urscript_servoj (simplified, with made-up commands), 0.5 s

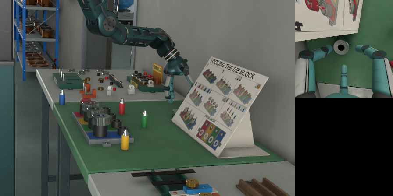R joints -22 23 61 -40 -58 -117, 555 112 879, 9 -5 -99, -88 46 -10, 69, tips 0 -43 152, 37 22 152, -37 21 152. Torso joints 829. Base. Camera -140 -1561 1296, 32 92 -23, 95 -31 6
servoj([-0.3803, 0.3999, 1.0716, -0.7014, -1.0081, -2.0451])
rq_move(135)
set_thumb([0.000, -0.043, 0.152])
set_index([0.037, 0.022, 0.152])
set_middle([-0.037, 0.021, 0.152])
set_torso([0.829])
set_base([0.000, 0.000, 0.0000])

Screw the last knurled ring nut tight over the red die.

servoj([-0.3718, 0.4109, 0.9892, -0.7570, -0.9124, -1.9924])
rq_move(133)
set_thumb([0.000, -0.044, 0.152])
set_index([0.038, 0.022, 0.152])
set_middle([-0.038, 0.021, 0.152])
set_base([0.000, 0.000, 0.0001])
